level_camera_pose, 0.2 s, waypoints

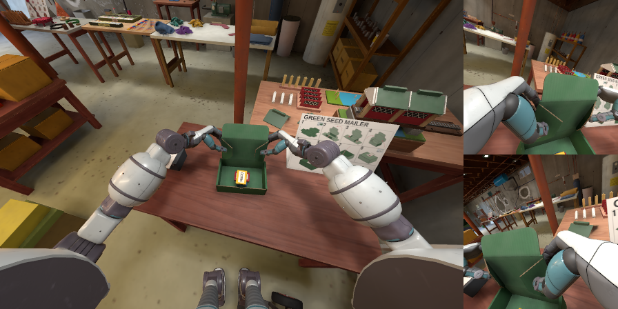R 148 568 451, -77 64 4, 7 1 100, 17, tips 21 34 152, 29 72 154, 7 71 153. L -34 568 467, 75 65 -12, -14 -2 -99, 15, tips 21 -35 152, 31 -72 153, 4 -70 154. Base. Head 0 54. Camera 744, 0 81 59, 100 0 0
R537642363423564504507501600017t500500500i500500500m500500500 L492642367575565488486498401015t500500500i500500500m500500500 B500500500 E500500

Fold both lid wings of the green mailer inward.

R540642362423564504507502600048t501485501i501523499m500520500 L488642367575565488485498401046t500515501i499479501m502479499
